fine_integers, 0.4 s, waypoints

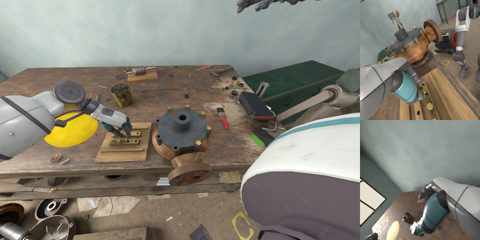R 547 -679 507, 31 87 -38, 94 -34 -2, 84, tips 21 6 153, 30 110 155, 6 110 155. L 625 -45 83, -2 -3 -100, 59 80 -4, 2, tips 20 -41 154, 24 -73 156, 9 -54 82. Base. Head -38 48. Camera 202 -49 557, 52 -42 -74, -62 -78 0
54655,-67910,50733,-17914,-12380,-11833,8387,2103,576,15318,3018,10988,15496,567,11019,15475,62465,-4531,8334,-9766,-29708,513,177,2028,-4117,15357,2387,-7283,15569,893,-5386,8241,0,0,0,-6696,8373

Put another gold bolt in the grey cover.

54664,-67915,50706,-17919,-12380,-11830,8354,2063,573,15315,3024,11008,15495,547,11087,15476,59820,-8335,13993,-9767,-29685,531,0,2237,-5585,14960,2606,-5836,15115,893,-5486,7941,10,25,2,-6666,8367
